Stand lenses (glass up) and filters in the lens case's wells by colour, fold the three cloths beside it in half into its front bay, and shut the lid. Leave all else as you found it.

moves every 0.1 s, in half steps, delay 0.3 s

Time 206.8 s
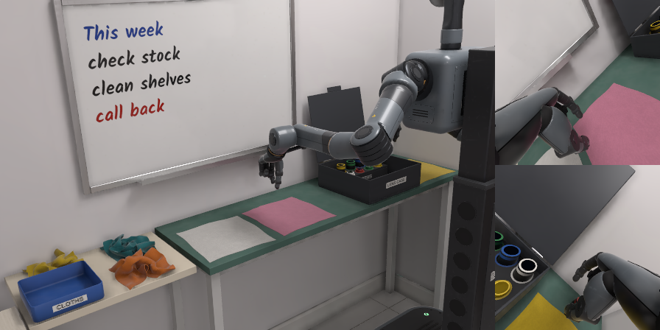C519 R654658793489599509437486576027t516516624i526576625m506544575r487540566e723642701 L518662663500600501542501409020t517479624i526429625m506456575r487460567e583604571

R517512529492526510500e500500506
R513514526494526512500e506498510
R511514528493526514500e500500506
R505516528495526514500e498500506
R501518528495526514500e496500506
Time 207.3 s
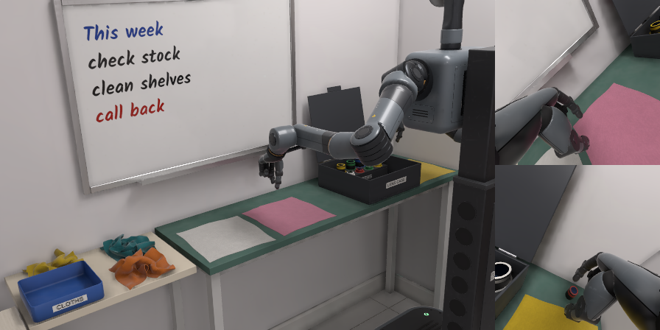C519 R658661800482598504457488589027t516516624i526576625m506544575r487540566e720642702 L518662663500600501542501409020t517479624i526429625m506456575r487460567e583604571

R501520526495526514500e490502504
R499520526495526514500e490502506
R499522528497526514500e488502506
R497524528497526514500e484502503
R497526526495526514500e486500505
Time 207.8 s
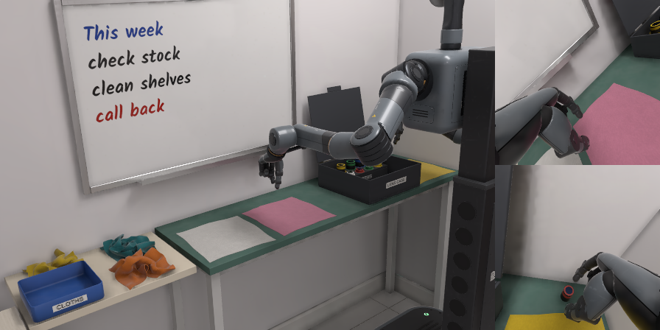C519 R659665807471595505482489598027t516516624i526576625m506544575r487540566e718643704 L518662663500600501542501409020t517479624i526429625m506456575r487460567e583604571

R497528528495526514500e492500510
R497530526498524512500e498498512
R495534522498518510500e496500510
R497536516500512508500e488502504
R498534508e494500502
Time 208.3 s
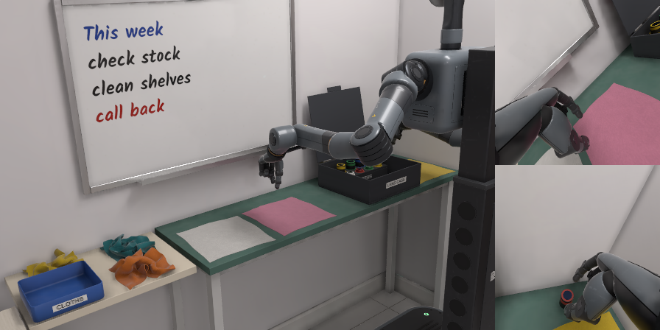C519 R658673816459591510509493599027t516516624i526576625m506544575r487540566e716643706 L518662663500600501542501409020t517479624i526429625m506456575r487460567e583604571

R498524504e506498506
Re508498506
R500502500
hold
hold
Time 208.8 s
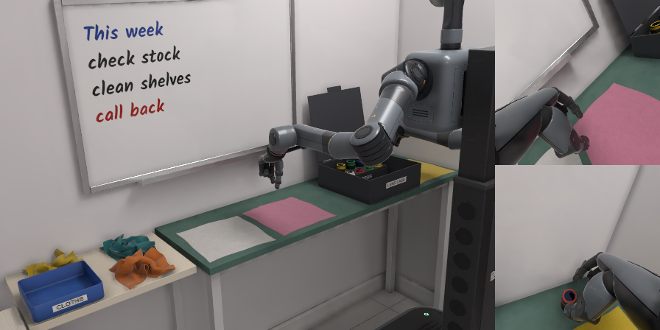C519 R657680818457589512514494599027t516516624i526576625m506544575r487540566e716642708 L518662663500600501542501409020t517479624i526429625m506456575r487460567e583604571

R500500500i500501500
R498504504
R494508506
R494510504498502500500i500501500
R496510502
R498510502500500500500
R498512502
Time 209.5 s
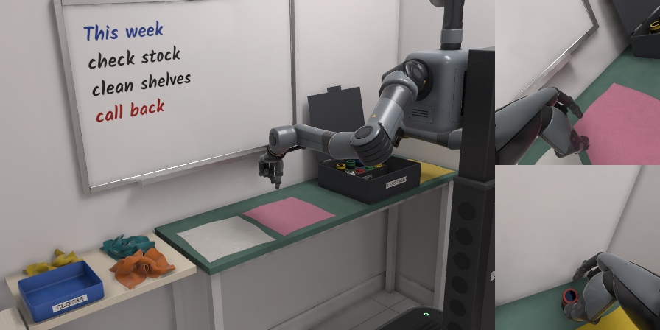C519 R656682819457589512515494599027t516516624i526577625m506544575r487540566e714642709 L518662663500600501542501409020t517479624i526429625m506456575r487460567e583604571

R498512502
R498510502
R500510500
R500512500
R500512500
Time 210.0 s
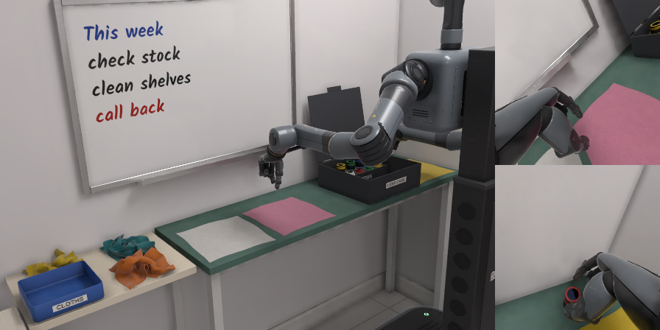C519 R656684820457589512515494599028t516516624i526577625m506544575r487540566e713642709 L518662663500600501542501409020t517479624i526429625m506456575r487460567e583604571

R500510500
R500510500
R500506500
hold
hold
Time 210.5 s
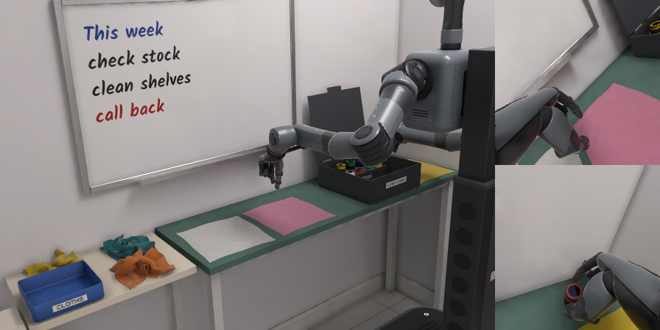C519 R656687820457589512515494599028t516516624i526577625m506544575r487540566e713643709 L518662663500600501542501409020t517479624i526429625m506456575r487460567e583604571

Rt501504500i500497500
Rt500506500i499495500
hold
Rt500505500i500495500
Rt500504500i499495500
Rt500504500i499495500
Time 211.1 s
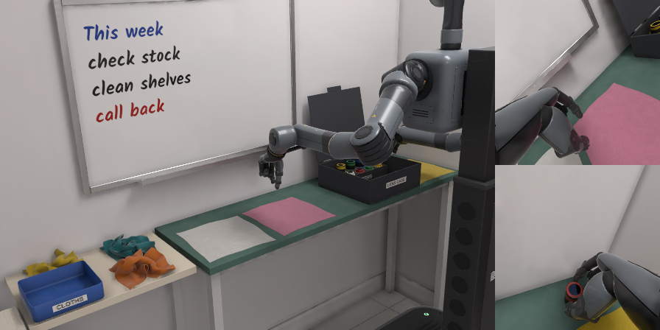C519 R656688820457589512515494599021t517521624i526573625m506544575r487540566e712643709 L518662663500600501542501409020t517479624i526429625m506456575r487460567e583604571

Rt500501500i500499500
Rt501506498i500494498m500500499r500500499
Rt501512497i499489497m500500497r500500497
Rt501514496i499486496
Rm500500497r500500497
Rt502514497i499486496m500500497r500500497
Rm500500497
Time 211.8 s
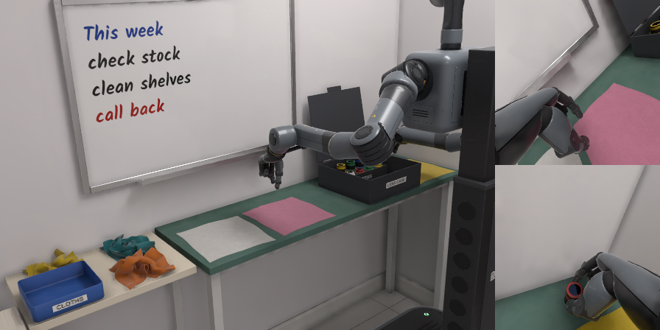C519 R656688820457589512515494599015t516524623i526569625m506544572r487540564e712643709 L518662663500600501542501409020t517479624i526429625m506456575r487460567e583604571

Rm500500497r500500497
hold
R500498500t504514497m500500497r500500497
R502486496
R504472494
R506456490m500500497r500501499
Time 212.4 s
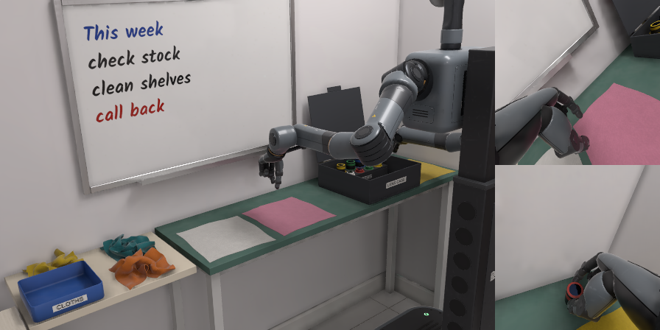C519 R656688820457589512515494599015t515525623i525569625m506544568r487540559e712643709 L518662663500600501542501409020t517479624i526429625m506456575r487460567e583604571

R509442486
R511428480
R509418474m500501499r500501499
R509418462500502500500e521498483
R506426450500504500500e519500473
